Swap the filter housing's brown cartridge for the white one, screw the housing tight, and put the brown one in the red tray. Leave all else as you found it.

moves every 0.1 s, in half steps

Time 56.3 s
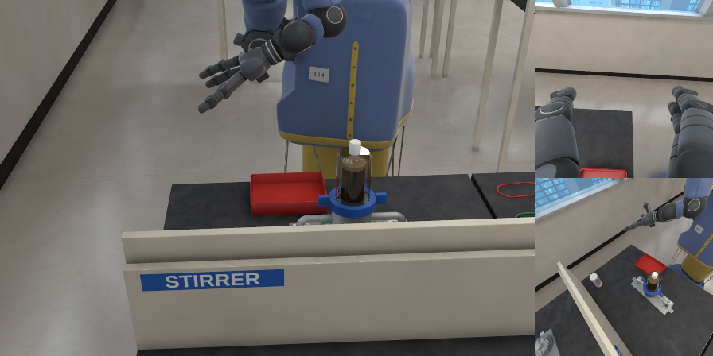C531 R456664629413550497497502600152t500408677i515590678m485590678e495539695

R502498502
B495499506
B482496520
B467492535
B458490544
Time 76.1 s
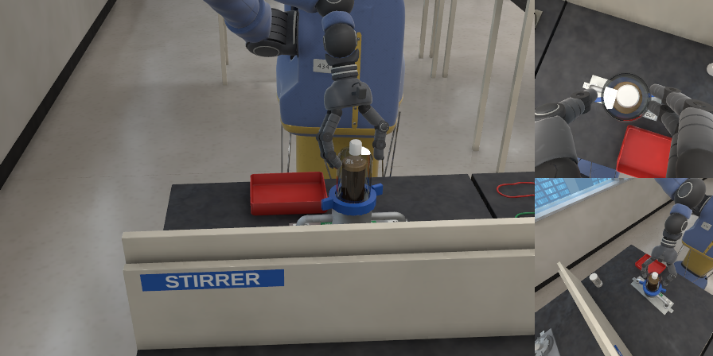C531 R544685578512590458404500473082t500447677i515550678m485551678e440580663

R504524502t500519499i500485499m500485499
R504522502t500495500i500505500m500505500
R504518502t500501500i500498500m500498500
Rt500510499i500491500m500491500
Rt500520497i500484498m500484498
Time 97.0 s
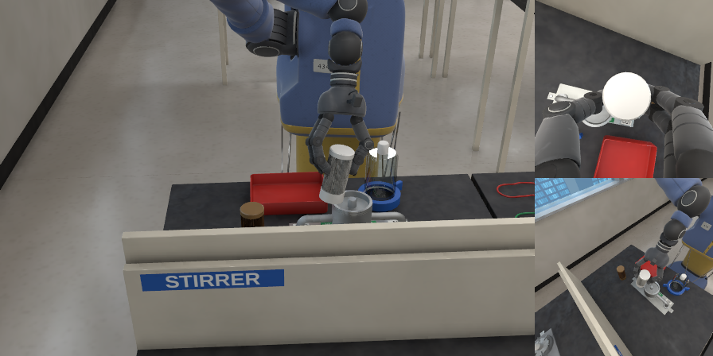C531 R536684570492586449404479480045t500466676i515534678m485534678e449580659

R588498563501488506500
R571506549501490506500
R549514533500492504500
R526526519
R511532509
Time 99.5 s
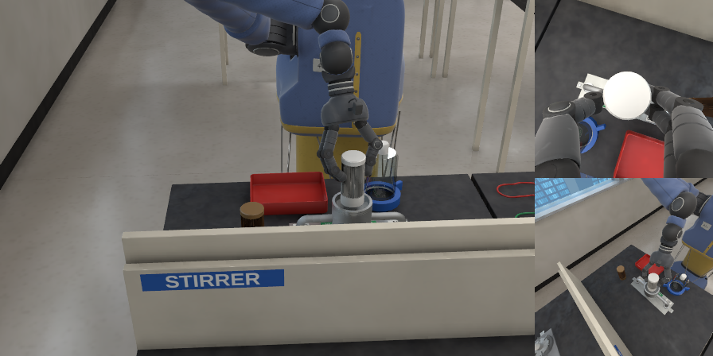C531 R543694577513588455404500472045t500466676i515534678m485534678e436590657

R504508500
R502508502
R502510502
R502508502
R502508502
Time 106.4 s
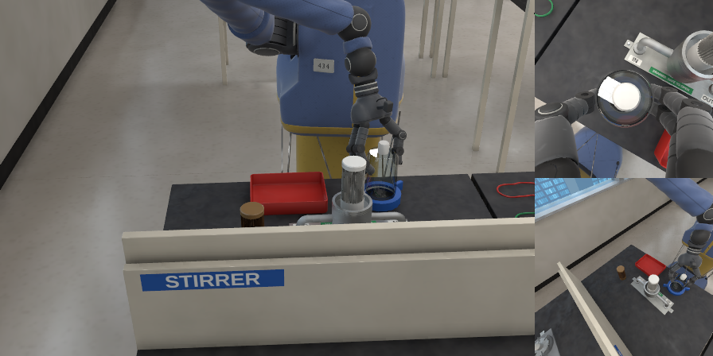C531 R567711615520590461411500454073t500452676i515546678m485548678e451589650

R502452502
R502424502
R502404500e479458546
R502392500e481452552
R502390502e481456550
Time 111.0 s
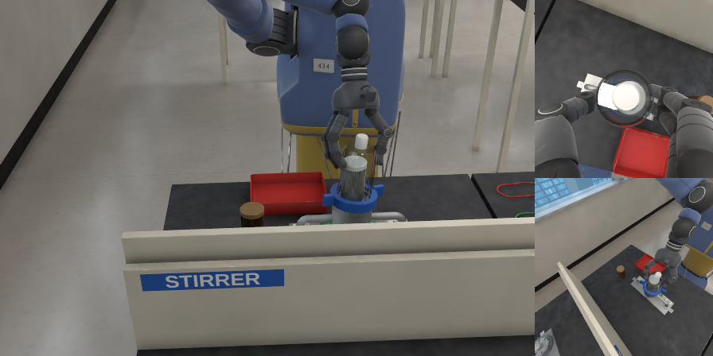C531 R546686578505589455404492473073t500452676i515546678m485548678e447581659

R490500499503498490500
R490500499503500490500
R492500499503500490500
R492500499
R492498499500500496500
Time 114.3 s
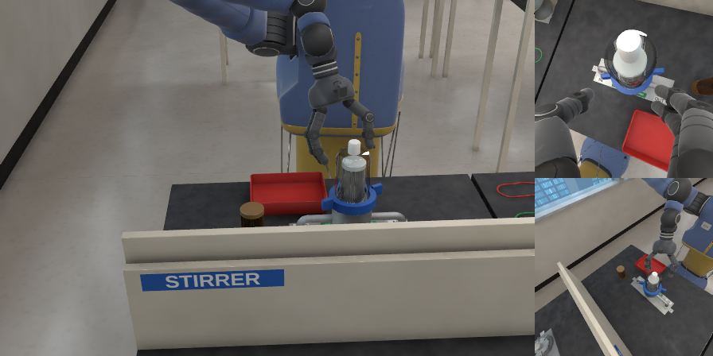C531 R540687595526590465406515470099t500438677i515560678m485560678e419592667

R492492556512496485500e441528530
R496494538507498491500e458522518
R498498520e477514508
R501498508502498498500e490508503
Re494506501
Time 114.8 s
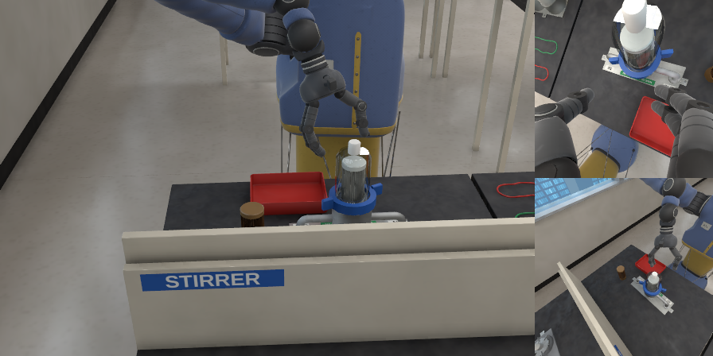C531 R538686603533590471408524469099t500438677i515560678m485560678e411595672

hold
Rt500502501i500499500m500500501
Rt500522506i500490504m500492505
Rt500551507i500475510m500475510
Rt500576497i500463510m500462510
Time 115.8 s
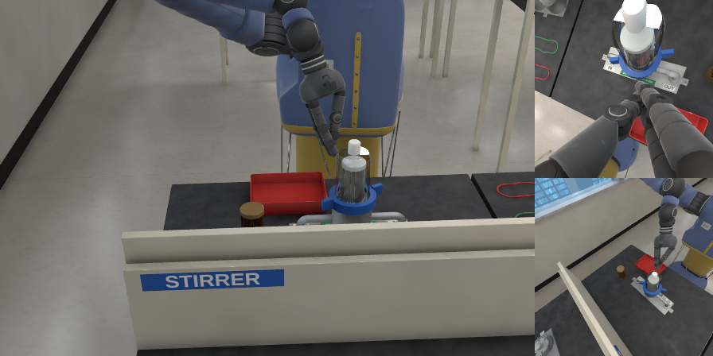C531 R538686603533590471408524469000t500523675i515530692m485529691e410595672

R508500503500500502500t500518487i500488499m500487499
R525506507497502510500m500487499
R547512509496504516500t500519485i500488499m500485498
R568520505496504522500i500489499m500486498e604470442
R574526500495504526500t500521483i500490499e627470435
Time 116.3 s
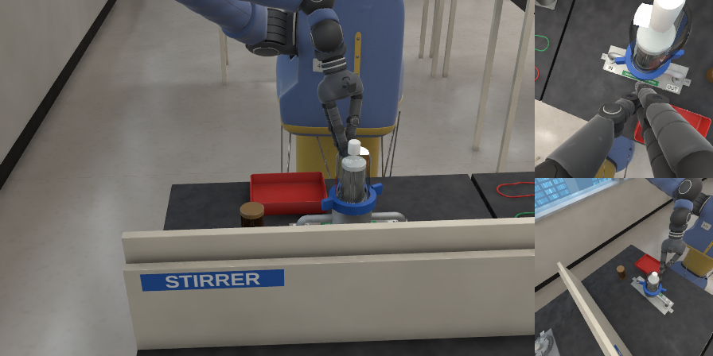C531 R548690604522592468405512471000t500522676i515529692m485528692e424590665

R575530492497504528500i500490499e645466438
R572530479501504528500t500521483m500487499e652468445
R563534472504504524500t500522482i500489499m500489499e640484452
R543540476502504516500t500521482m500490499
R522544484501502510500i500490499m500493499
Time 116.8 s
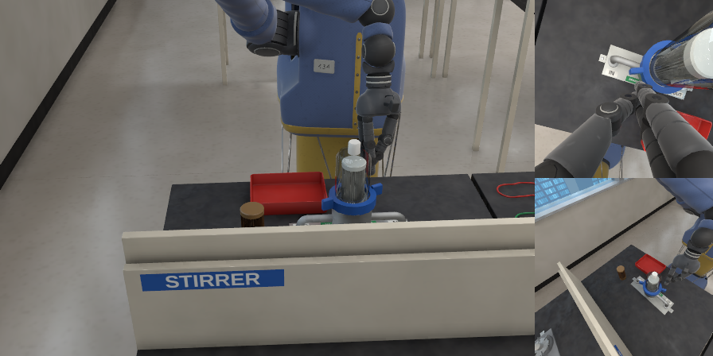C531 R562700598501595470404493474000t500521675i515528692m485528692e459584652

R509540489t500522480i500491499m500492499
R512532485502500504500t500526477m500494499
R523518472505502511500t500521481i500491499m500491499
R537508453513502515500t500521481i500491499
R541502430520502516500t500521480i500491499m500488499
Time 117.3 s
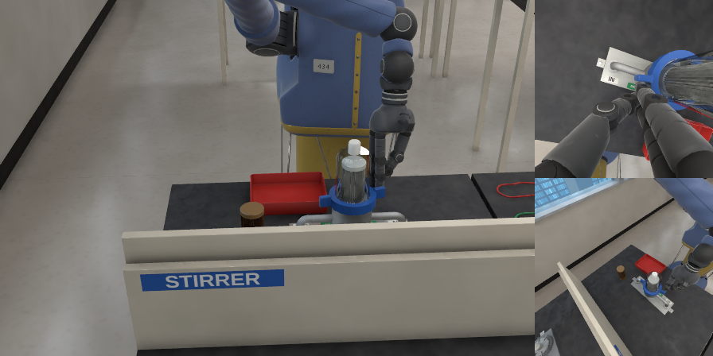C531 R568706590493597477404487474000t500521674i515528692m485528692e474587645

R533500411525502511500t500522479i500492499m500491499e603516474
R516496403528502503500t500521480m500494499e583518478
R498492405527500493500t500521480m500493499e547532475
R479492411526500483500t500523480e505544470
R460492422523500476500t500523480
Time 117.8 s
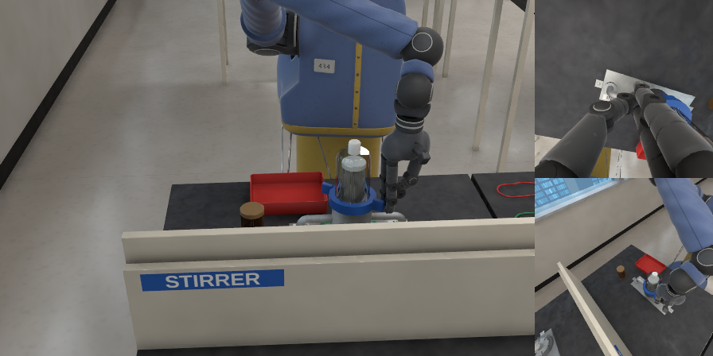C531 R568706566497600503404498473000t500518674i515526691m485526691e490594639

R444490434517502474500
R433492451513502471500
R423492466511500469500
R419492482507500469500
R418492498503502468500e362534516
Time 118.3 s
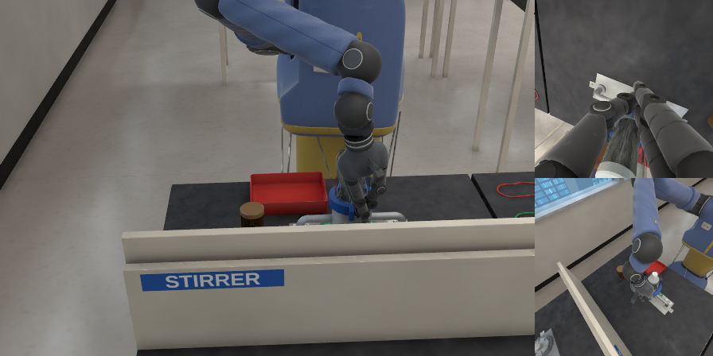C531 R550704556524596513407527474000t500518674i515526691m485526691e467604636

R420492514499502468500e350530531
R425492531497504470500e348520547
R433494543493504471500t500523481e353508561
R444494559488504475500t500524480e362498576
R455494572484504478500t500523481e365504583
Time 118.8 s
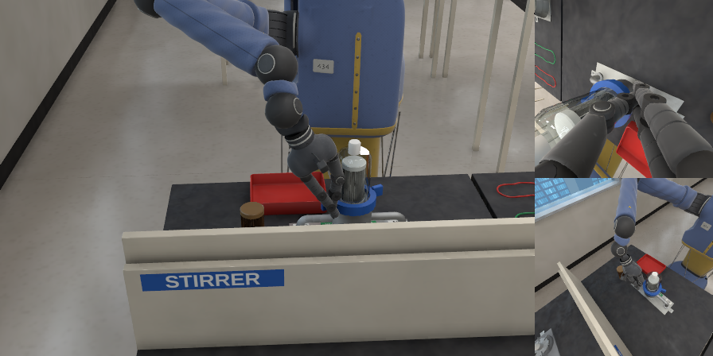C531 R532703565547588507416547474000t500518674i515526691m485526691e429606650

R465498583480506484500t500524480e369520583
R478498594475506489500t500523481e381520584
R494500602474508499500t500524480
R514498602473508509500t500523481
R535502592474508517500t500524480
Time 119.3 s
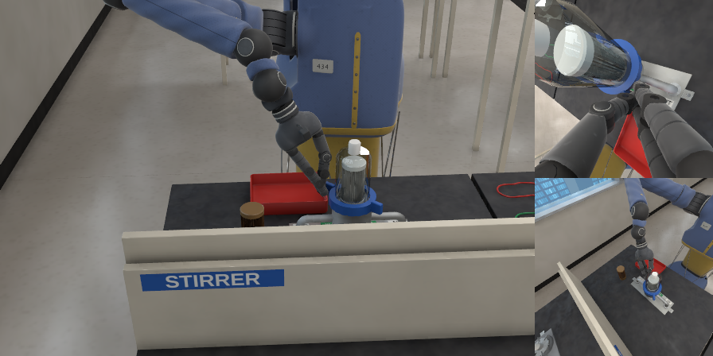C531 R529703589548586483415542469000t500518674i515526691m485526691e403606670

R550502579479506524500t500523481
R562504565483506526500t500524480e574430483
R571504549487506529500t500523481
R579506534489506531500t500524480e632434447
R585506519493506533500t500523481e642466424
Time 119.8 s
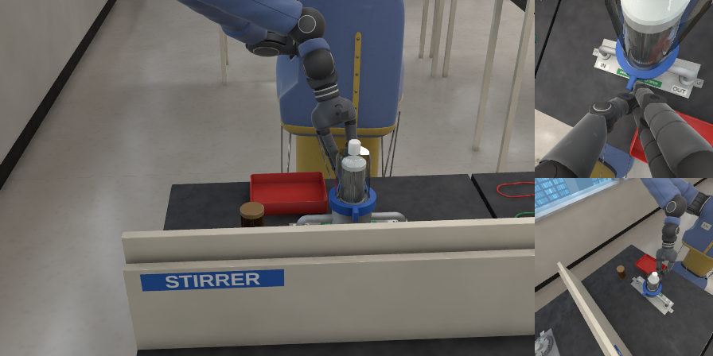C531 R546705602525592468406515470000t500518674i515526691m485526691e424589665

R584506502497506534500t500523480e644496412
R580504486501506530500t500523481e639512416
R568504479503504526500t500523480e631506439
R553502477504502520500t500523481
R534498483503502514500t500523480
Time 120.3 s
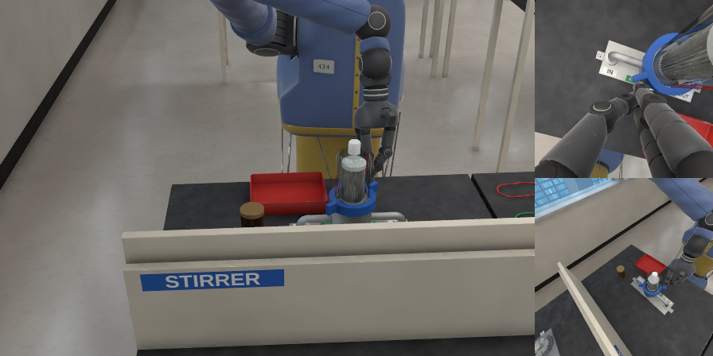C531 R562707598502595469404493474000t500518674i515526691m485526691e459588649

R517496492501502506500t500523481
R504498498t500524480
Rt500523481
Rt500524480
Rt500523481
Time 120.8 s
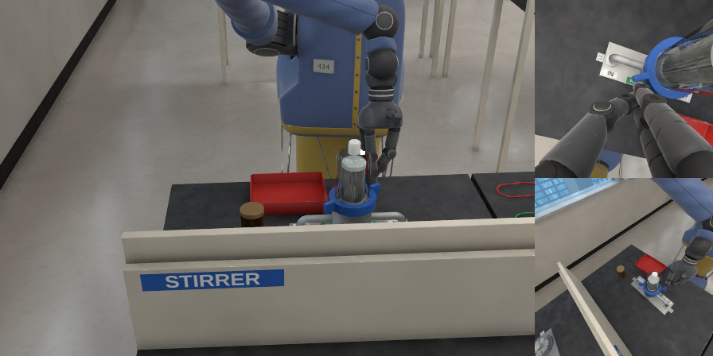C531 R563707597500595470404492474000t500518674i515526691m485526691e464587648

R506498501t500524480
R515500487503500506500t500523481
R527500469507500511500t500524480
R538502444514502516500t500523481
R538502423522502516500t500524480
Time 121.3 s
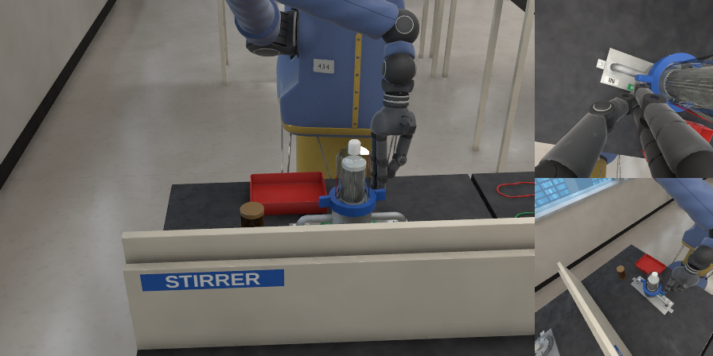C531 R568707588492597477404486474000t500518674i515526691m485526691e475588644

R529500409527502509500t500523481
R516496405528502499500t500524480e571526475
R491494407527502491500t500523481e540526480
R475490413524500482500t500524480
R457490425521500476500t500523481
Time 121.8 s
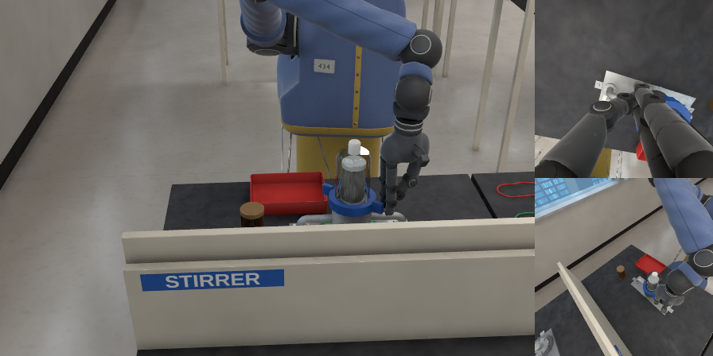C531 R568706565498600503404499473000t500518674i515526691m485526691e490595638

R442492438517500474500t500524480
R432492453513500471500t500523481
R423492468509500469500t500524480
R417490486507502469500t500523481
R416492499503502468500t500524480
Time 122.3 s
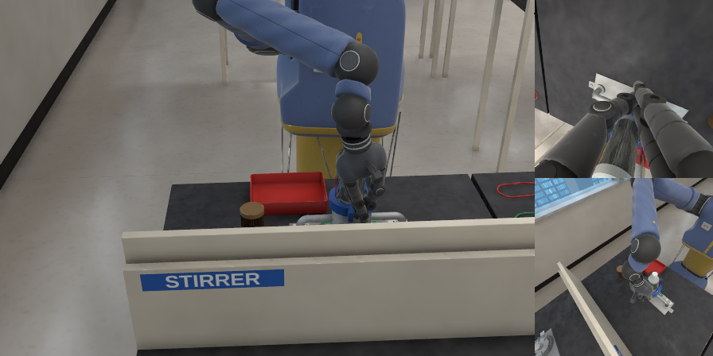C531 R549705556525596513407528474000t500518674i515526691m485526691e466605636

R420494516499502468500t500523481e346536531
R424496533495504469500t500524480e344522549
R432494551491504471500t500523481e346508569
R445494567487504473500t500524480e353500584
R454496582482506478500t500523481e362500593
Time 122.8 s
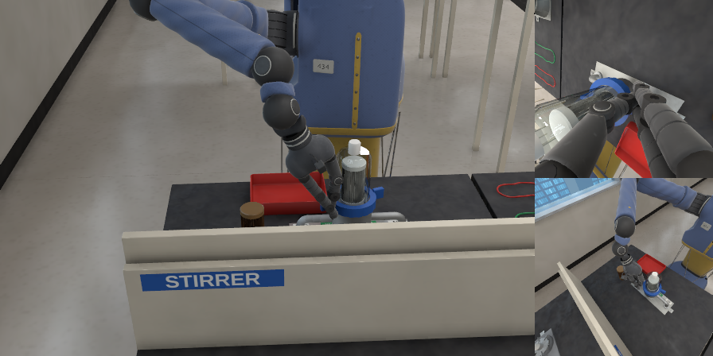C531 R533704564547588507416547474000t500518674i515526691m485526691e426608651

R468496593477506486500t500524480e372508592
R484500601475508493500t500523481e387522583
R502500603472508503500t500524480e419514566
R520502597473508513500t500523481e463490545
R541500587478506520500t500524480e510460517
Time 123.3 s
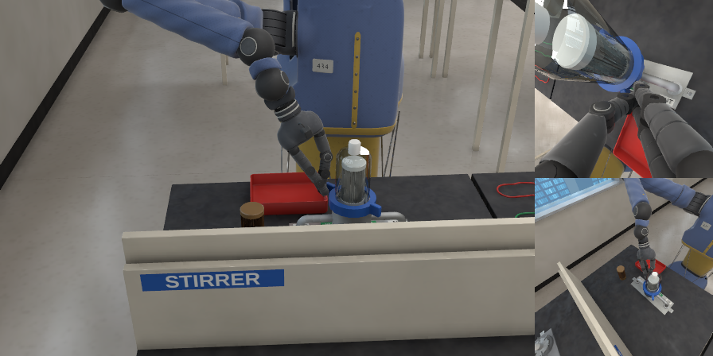C531 R530705591547586481414540469000t500518674i515526691m485526691e402608670

R555504572481506524500t500523481e551444491
R567502557485506527500t500524480e585430473
R574506544489506529500t500523481e612438451
R578506528491506531500t500524480e622466430
R575504514493506529500t500523481e624484426
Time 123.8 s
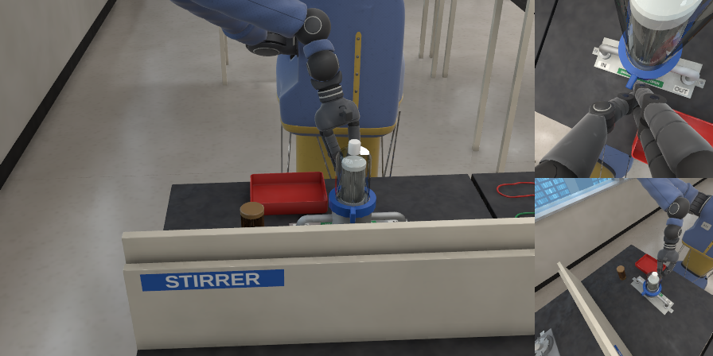C531 R547707602523592468405513470000t500519674i515526691m485526691e425593661

R566504501497504526500t500524480
R557502492500504522500t500523481
R552500485502504520500t500524480
R548502479504502520500t500523481
R545502472504502519500t500524480
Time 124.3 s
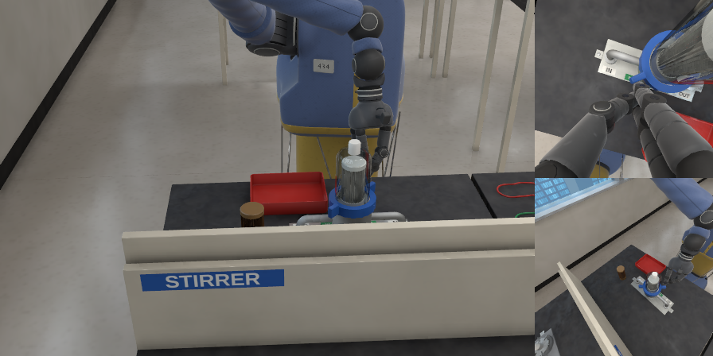C531 R560708598504595469404495473000t500519674i515526691m485526691e456587651

R537502472504502517500t500523481
R528500477505502513500t500523480
R522498478503500508500t500522481
R520498478503500506500t500523480
R516500482504500504500t500522481
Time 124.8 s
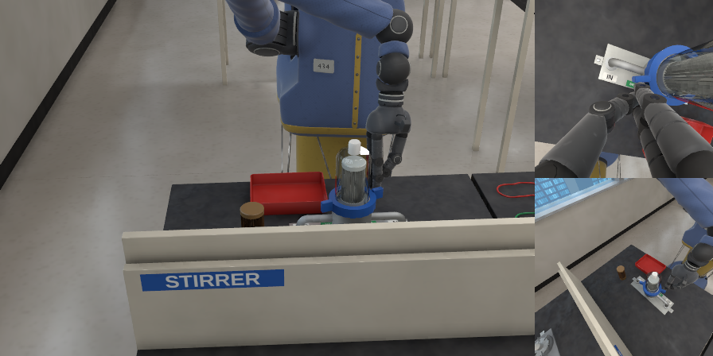C531 R565708593494596473404487475000t500519673i515528691m485526691e473585647

Rt500523480i500493499
Rt500522481i500490499
Rt500522480i500488499
Ri500486498
R505496494496494496500i500484498
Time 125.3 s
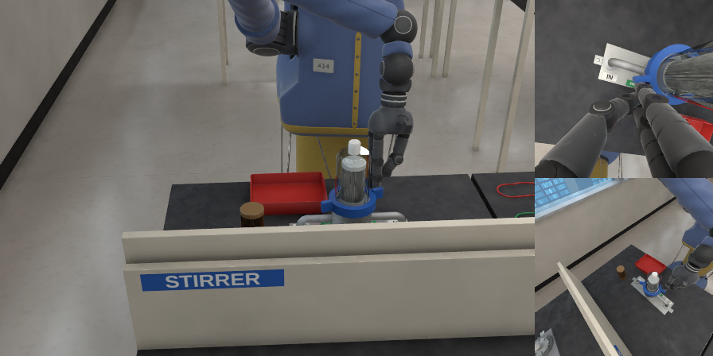C531 R566708593492596474404486477000t500520672i515528692m485527691e476586646

R497490508493492491500t500521481i500482497
R492476517493492489500t500521481i500481497e448490519
R498454520t500521481i500481496e461476526
R500442520496496496500i500494499
R500444522496498496500i500498500
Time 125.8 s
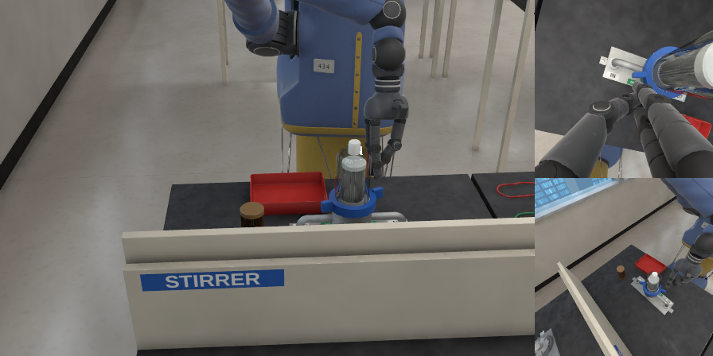C531 R565699597499595470404491474000t500520672i515525691m485527691e468581651

R483454526497498492500i500498500
R458462538496496483500i500495500e401486546
R437472544496496476500t500522481i500492499e360502554
R428476535499496474500t500521481i500491499e342528550
R425480523501496474500t500522481i500490499e340550548
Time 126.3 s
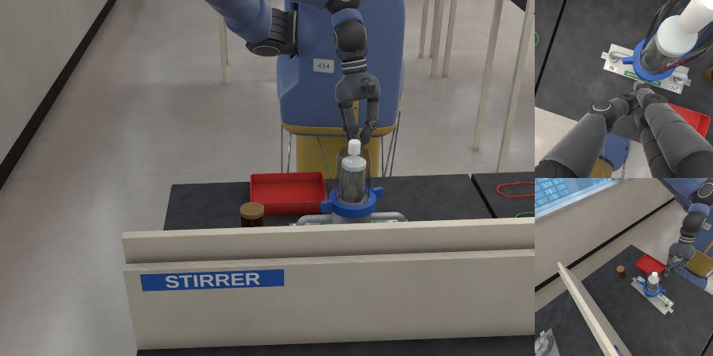C531 R552691605516593467404507472000t500520673i515526692m485527691e441580663

R425482508503494474500t500521481e342562550
R422480494507494473500t500522481e348572553
R419478482509494473500
R417476465513494473500
R421476450515494473500
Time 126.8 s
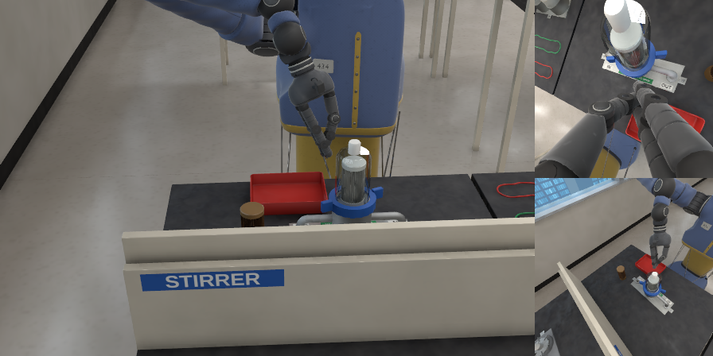C531 R531685601540588475411532468000t500520673i515526692m485527691e405597676

R435484445512498481500
R451494451507502493500e477524510
R453504453499510508500
R441512448494518518500
R428520440490524523500
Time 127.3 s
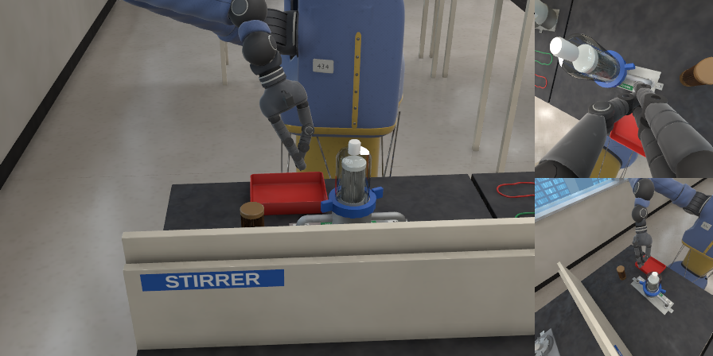C531 R515686586538589474408532476000t500520673i515526692m485527691e398603680

R420524436487526527500t500522482
R420524436487528529500t500522481e532474485
R422524436489528529500t500522482e536474482
R426522438489526527500t500522481e536480478
R433520443489524525500t500522482
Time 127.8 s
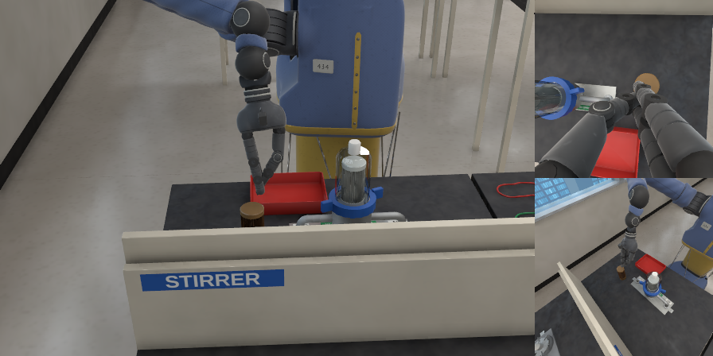C531 R493693568510591461400509496000t500520673i515526692m485527691e405598676

R446514456490520521500t500523481
R463510470492514515500t500522482
R482502484495508510500t500522481
Rt500522482
Rt500522481
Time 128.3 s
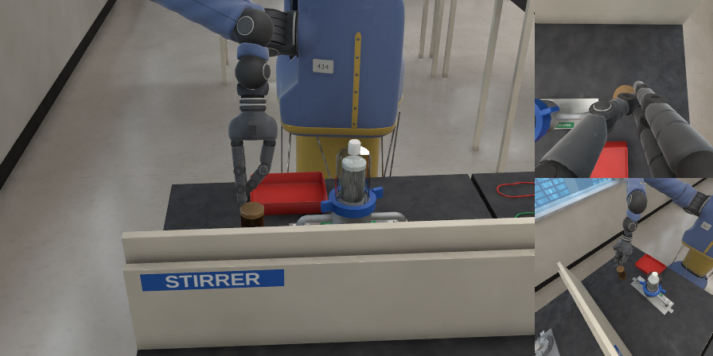C531 R486696562498590457400500504000t500520673i515526692m485527691e409596673

R502498502t500522482
R502498502t500521482i500495499m500493499
Rt500512489i500503500m500502500
Rt500482505i500524500m500522500
Rt500441512i500549493m500548494
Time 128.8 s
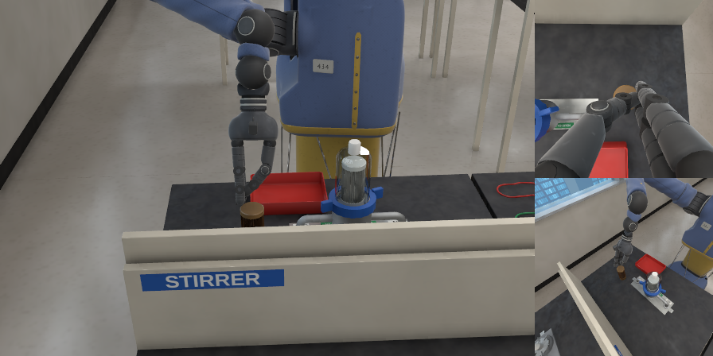C531 R486696562498590456400500504000t500517673i515530692m485529692e410596672

Rt500402506i500563487m500559489
Rt500407495i500541489m500552485
Rt500441489i500523492m500529490
Rt500475492i500512494m500513494
Rt500493497i500512495m500506497
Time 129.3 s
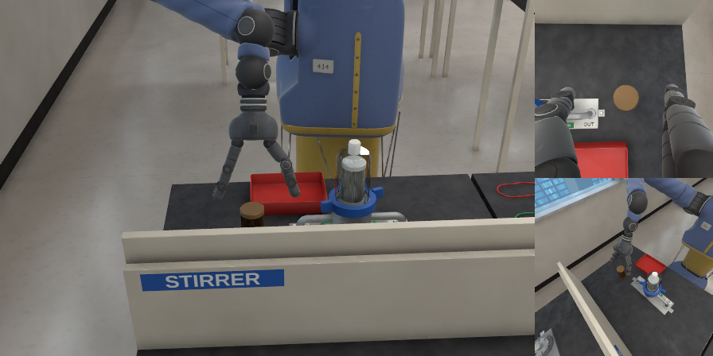C531 R486696562498590456400500504152t500406675i515583683m485586682e410596672

Rt500498500
Rt500501501
Ri500504498
R502500502t500511501i500495498m500498497
R500510502t500514501i500490498m500492497
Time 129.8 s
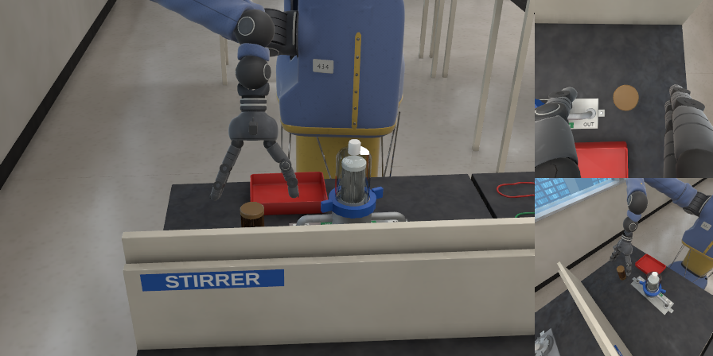C531 R486696562498590456400500504149t500413676i515584682m485584682e410596672

R500518502t500513500
R500522502t500510500i500496497m500496497
R500522502498500502500t500507500i500492498m500493498
R500522502t500506500i500490499m500491499
R500520502t500506500i500489500m500489500
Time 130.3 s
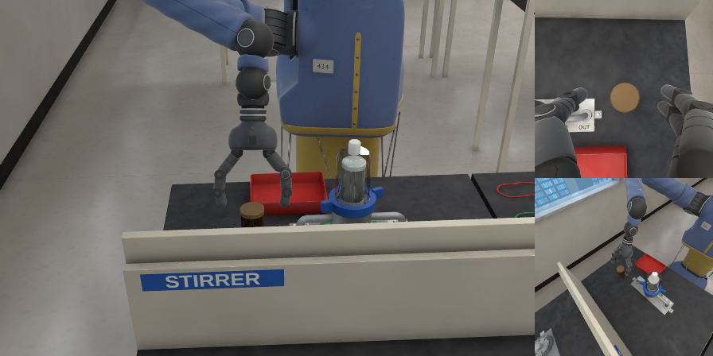C531 R485702563497590456400499504122t500427677i515571678m485572678e409599671

R500520502t500506500i500488500m500488500e497512494
R502520502t500506500i500488500m500488500e497510494
R504520502t500507500i500488500m500489500
R502520502t500507500i500488500m500488500
R502522502t500508500i500488500m500488500
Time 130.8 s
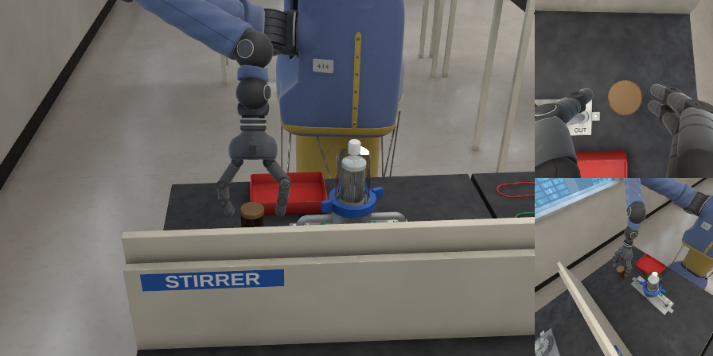C531 R485708562497590456400499504095t500437677i515554678m485554678e408601669

R502522502t500509500i500488500m500488500
R502522502t500509500i500495500m500490500
R502520502t500509500i500495500m500495500
R502520502t500511500i500496500m500496500
R502520502t500501500i500499500m500499500
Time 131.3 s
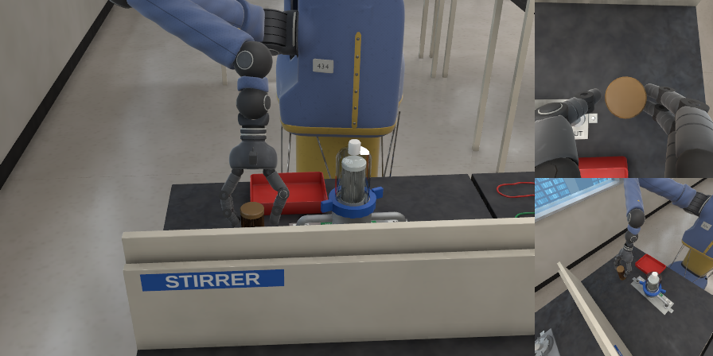C531 R485715563497590456400499504066t500453677i515542678m485541678e408605667

R502520502t500505499i500494499m500494499
R502516500t500505500i500498500m500499500
R502508500t500505500i500499500
Rt500501500i500499500m500501500
R502496502t500502500i500501500m500501500
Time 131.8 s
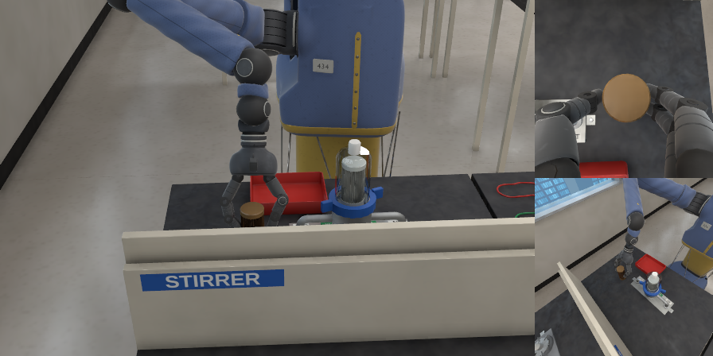C531 R484719562497590456400499504060t500457676i515539678m485539678e408607666

Rt500505500i500495500m500495500
hold
Rt500505500m500495500
Rt500505500i500495500m500495500
Rt500505500i500495500m500495500
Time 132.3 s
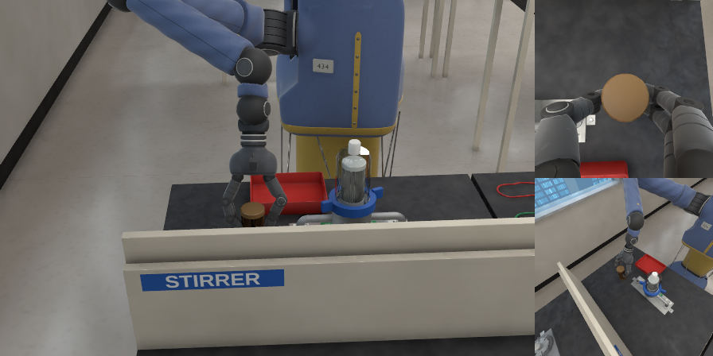C531 R484718562497590456400499504048t500463677i515534678m485534678e407607666

Rt500499500m500499500
Rt500505499m500496499
Rt500512497i500493498m500491498
Rt500519495i500488497m500487497
Rt500518495m500487497
Rt500518495i500486496m500485496
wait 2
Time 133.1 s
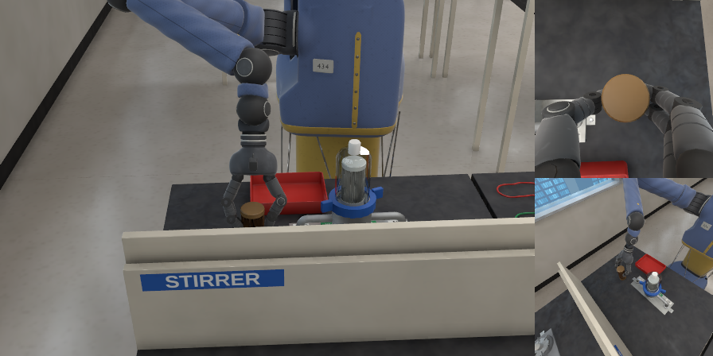C531 R484718562497590456400499504045t500465676i515532678m485532678e407607666

R502474502e499490508
R502450502e503478514
R504428504e502470520
R507426511e500472522
R513442527500498500500e496476524
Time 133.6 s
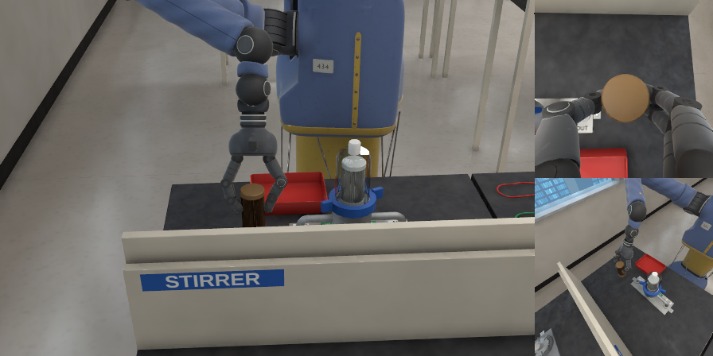C531 R485705564498589455400500504045t500465676i515532678m485532678e408600670

R519466548500496500500e490484523
R529482573500496500500e483488526
R535492592500494500500e481492528
R540496605500492500500e483490530
R541498607502492500500e485488529
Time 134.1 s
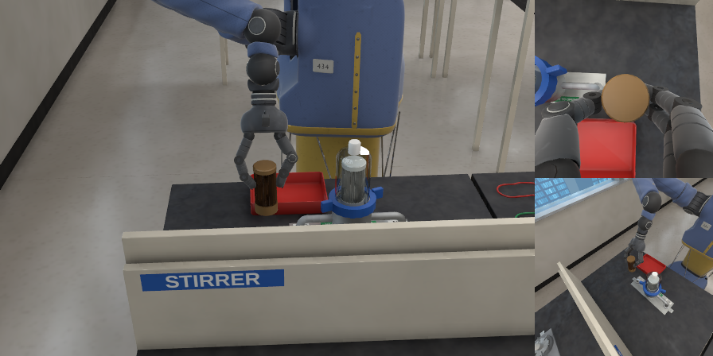C531 R493702585500589455400500499045t500465676i515532678m485532678e405596678

R543498607502492500500e489488525
R543498607502492500500e490488523
R541496607502492500500e494486521
R538498600502492500500e496484520
R534504586502494500500e499490512
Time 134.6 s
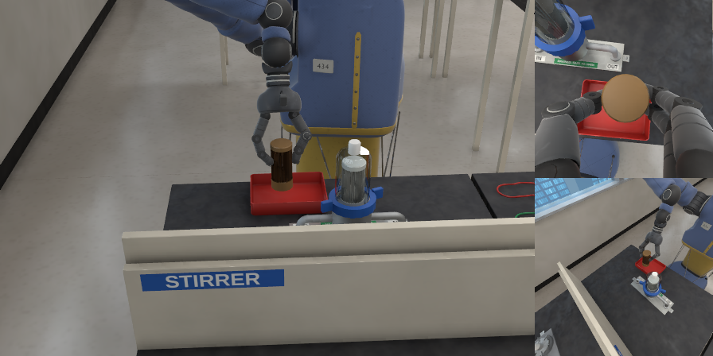C531 R503702612503589455400499492045t500465676i515532678m485532678e404590684

R528512565502496500500e498496502
R518522540e499506492
R510528519502498498500e497514488
R505520509e493514493
Re492510499
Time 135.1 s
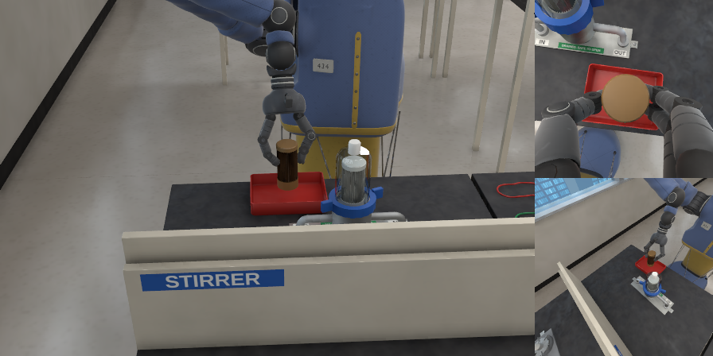C531 R506708619504590456400500490045t500465676i515532678m485532678e406590682

hold
hold
R502512500
R502528500
R502536502
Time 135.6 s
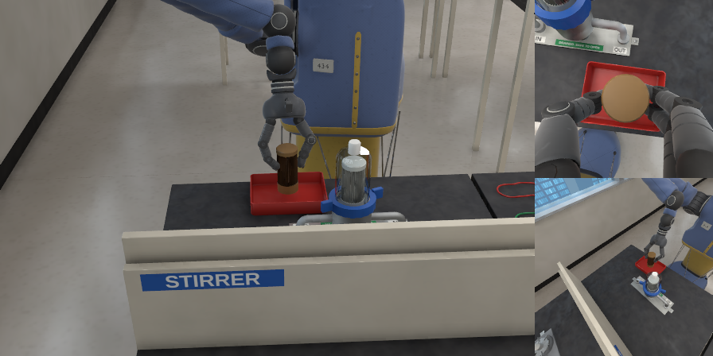C531 R506712619504590456400500490045t500465676i515532678m485532678e406592680

R502532502
R502528502
R502520502
R502510502
hold
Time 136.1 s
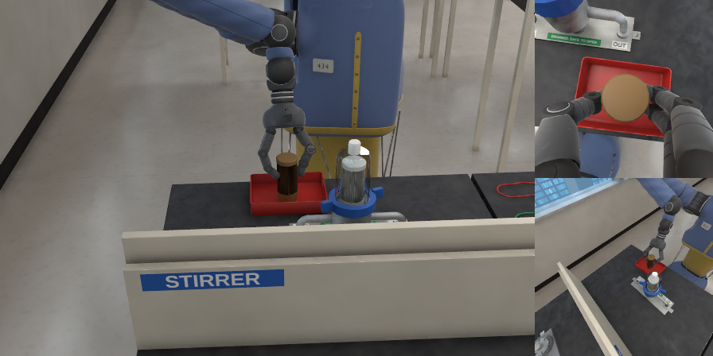C531 R505718619504590456400500490045t500465676i515532678m485532678e406596676

hold
Rt500509498i500493499m500493499
R504496502t500499500i500499500m500499500
Rt500499500i500501500m500501500
Rt500498500i500503500m500503500
Rt500497500i500504500m500504500
Rt500493500i500509500m500509500
